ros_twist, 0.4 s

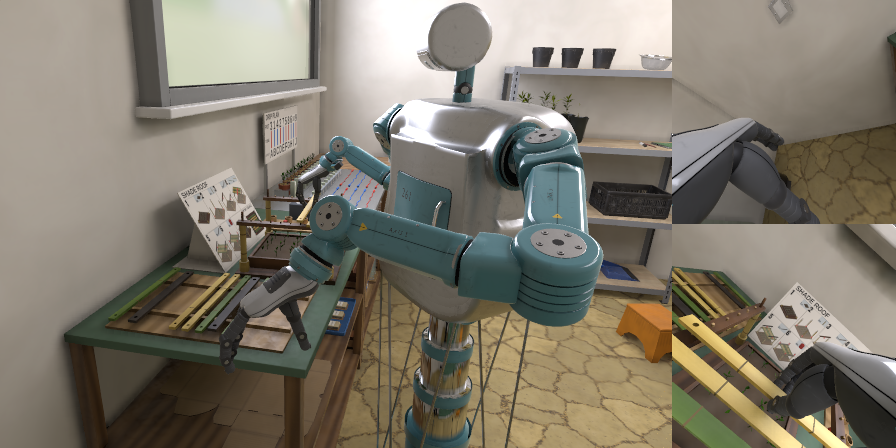R 124 -635 1014, 2 5 -100, 86 -51 -1, 13, tips 15 32 126, 22 60 127, 3 60 126. L 515 211 1052, 0 0 -100, -100 0 0, 96, tips 15 12 123, 21 -106 124, 4 -106 125. Base. Camera 677 797 1456, -39 -86 -32, -91 41 3

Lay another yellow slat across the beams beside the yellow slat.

right_twist: {linear: {x: 0.000, y: -0.002, z: -0.026}, angular: {x: 0.02, y: -0.01, z: 0.01}}
right_gripper: {position: 0.000}
right_thumb: {thumb_x: 0.000, thumb_y: 0.000, thumb_z: 0.000}
right_index: {index_x: 0.000, index_y: 0.000, index_z: 0.000}
right_middle: {middle_x: 0.000, middle_y: 0.000, middle_z: 0.000}
left_twist: {linear: {x: 0.000, y: 0.000, z: 0.000}, angular: {x: 0.00, y: 0.00, z: 0.00}}
left_gripper: {position: 0.096}
left_thumb: {thumb_x: 0.000, thumb_y: 0.000, thumb_z: 0.000}
left_index: {index_x: 0.000, index_y: 0.000, index_z: 0.000}
left_middle: {middle_x: 0.000, middle_y: 0.000, middle_z: 0.000}
cmd_vel: {linear: {x: 0.000, y: 0.000}, angular: {z: 0.000}}
